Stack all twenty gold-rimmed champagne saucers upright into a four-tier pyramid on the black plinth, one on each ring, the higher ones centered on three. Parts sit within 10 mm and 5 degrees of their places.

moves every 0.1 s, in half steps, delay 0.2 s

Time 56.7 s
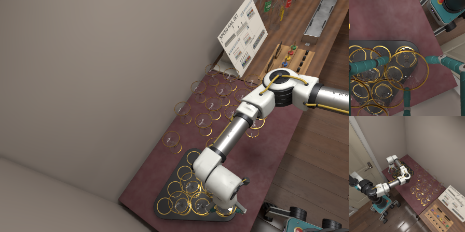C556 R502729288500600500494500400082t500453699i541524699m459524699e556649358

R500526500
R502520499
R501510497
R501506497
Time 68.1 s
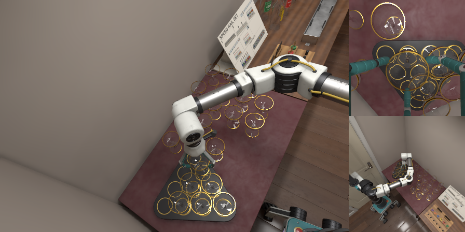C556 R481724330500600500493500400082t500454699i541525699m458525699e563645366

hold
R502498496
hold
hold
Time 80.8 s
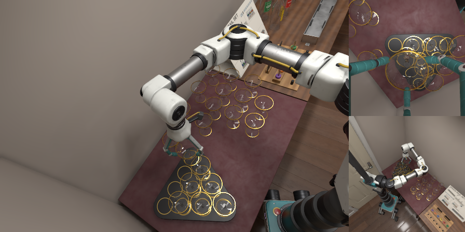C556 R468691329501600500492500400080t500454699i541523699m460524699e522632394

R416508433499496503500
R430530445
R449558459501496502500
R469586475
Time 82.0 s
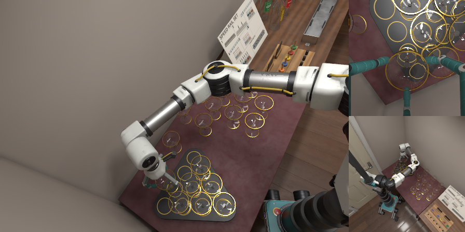C556 R444724312500600500498500400080t500454699i540524699m459523699e510646373

hold
hold
R502496499
hold
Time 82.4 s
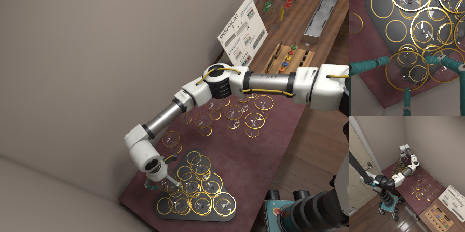C556 R444727312500600500498500400080t500454699i541523699m460524699e510647372

R502502499
R505512497
R506524498500502500500
R508528497
R506526498500502500500
R505522497
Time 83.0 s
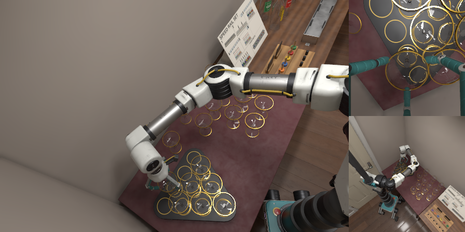C556 R445731312500600500497500400080t500454699i541523699m460524699e511649372

R502516496
R501508497
R502502499
hold
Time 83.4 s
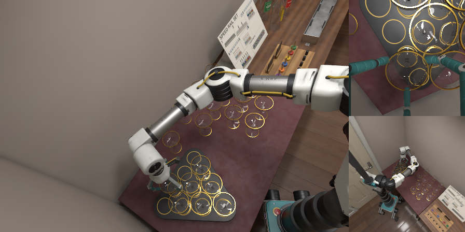C556 R445734312500600500497500400080t500454699i541523699m460524699e511651372

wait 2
R502498499t500511499i483491497m516491497
Rt500504500i494497500m505497500
Rt500499500i501500500m499500500
Rt500499500i501501500m499501500
Rt500498500i501501500m499501500
Rt500498500i502501500m498501500
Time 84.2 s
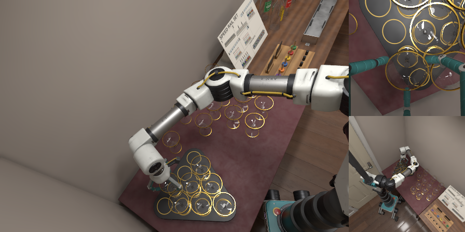C556 R445735312500600500497500400084t500452699i542524699m458525699e511651372

Rt500495500i504502500m496502500
hold
Ri502501500
hold
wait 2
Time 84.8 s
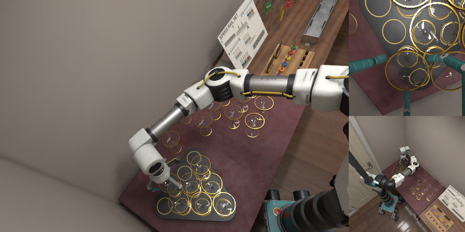C556 R445735312500600500497500400093t500447699i546527699m454527699e511651372

R502492496
R503484498
R504472499e500484507
R506464506e500478512
R513458520
R524460537
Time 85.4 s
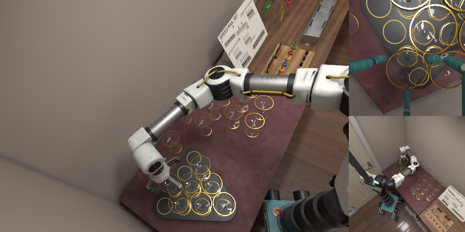C556 R445731313500600500497500400093t500447699i546527699m454527699e511649373

R536466562
R549474582
R560484602
R568492611
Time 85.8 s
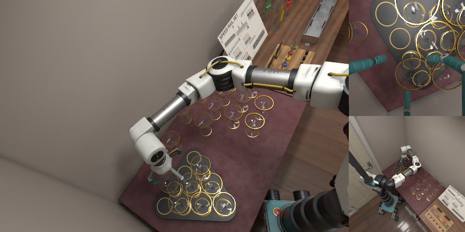C556 R449726320500600500497500400093t500447699i546527699m454527699e514646379

R570498617502502499500
R571500619
R571504619
R571508619
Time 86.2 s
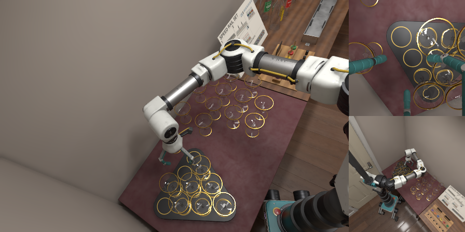C556 R462725343499600500496500400093t500447699i546527699m454527699e530644400

R571512619
R569512620
R570514617
R568516614
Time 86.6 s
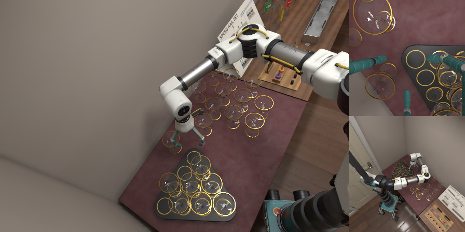C556 R473727361500600500496500400093t500447699i546527699m454527699e543643410

R560514602
R552512586
R540508565
R529506543
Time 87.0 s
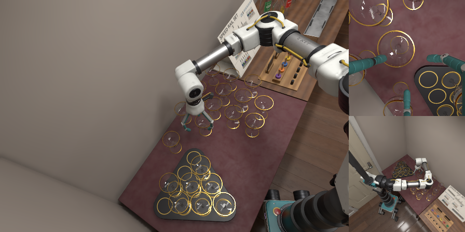C556 R485730383500600500496500400093t500447699i546527699m454527699e564640421

R515502523
hold
R503498501
hold
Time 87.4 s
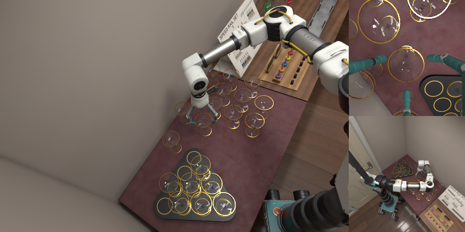C556 R489731389500600500496500400093t500447699i546527699m454527699e569639422

hold
R502510499t500498500i502501500m497501500
R502524499
R502536499i502501500m498501500
R502536499e493506497
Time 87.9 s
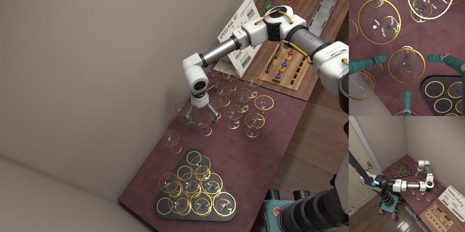C556 R489732389500600500496500400096t500445699i547527699m453527699e569639422

R502526499
R501516497
hold
hold
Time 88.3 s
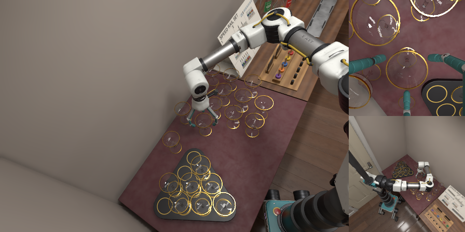C556 R488739389500600500496500400098t500445699i548528699m452528699e568640422

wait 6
Rt500506500i495497500m505497500
Rt500512500i490494500m510494500
Rt500511500i490494500m511494500
Rt500504500i496498500m505498500
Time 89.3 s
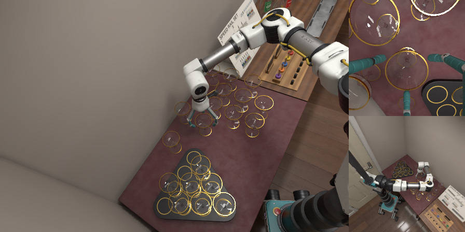C556 R488739389500600500496500400091t500449699i545526699m455526699e567641422

Rt500509499i488493498m512493498
Rt500516498i479488497m520488497
R502494496t500516498m521487497
R502488496t500516498i479488497
R502478496
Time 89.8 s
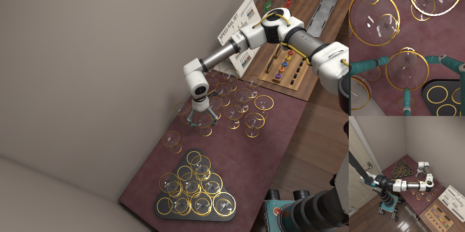C556 R488739389500600500496500400082t500453699i541524699m458524699e567641422

R499466496
R497454488i480488497
R489442476
R477432458
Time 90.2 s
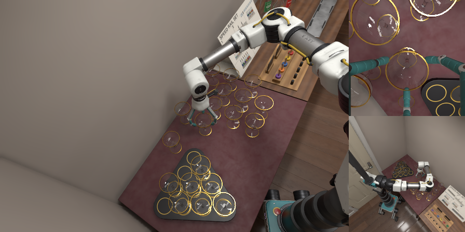C556 R488736389500600500496500400082t500453699i541524699m458524699e568639422

R468428440
R458426422
R449426409
R446426399e418490466
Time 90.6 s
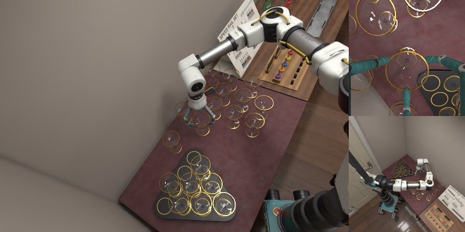C556 R485726383500600500496500400082t500453699i541524699m458524699e564638421

R443426396
R443426396
R443428396
R443428396
